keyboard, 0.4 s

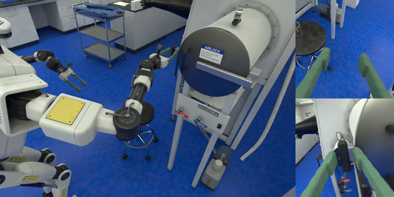R 162 493 1016, 62 0 78, 78 0 -62, 33. L -463 831 1094, 75 61 -25, -31 0 -95, 58. Camera 1788, 2 65 76, 100 -3 0

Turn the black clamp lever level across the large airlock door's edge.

R> d4 w5
